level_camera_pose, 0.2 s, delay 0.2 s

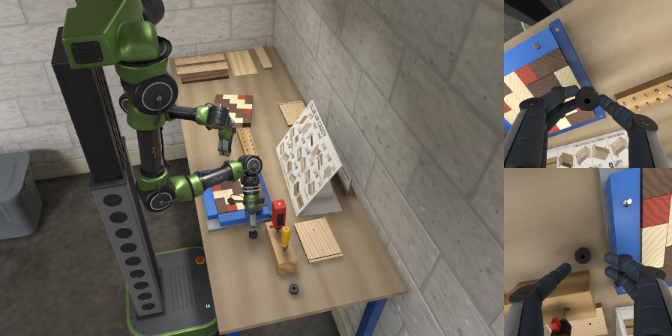R -1 1261 1021, 0 100 1, -11 -1 99, 47, tips 0 -33 145, 12 31 146, -12 32 146. L -103 1208 1364, 1 100 0, 29 0 96, 25, tips 0 22 145, 12 -21 146, -12 -21 146. Base. Camera 1345, 0 69 72, 100 0 0
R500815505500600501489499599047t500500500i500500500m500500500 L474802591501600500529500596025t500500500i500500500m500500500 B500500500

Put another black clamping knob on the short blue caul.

R502819503500600500496500600047 L474802591501600500529500596010t500485495i500513495m500512496
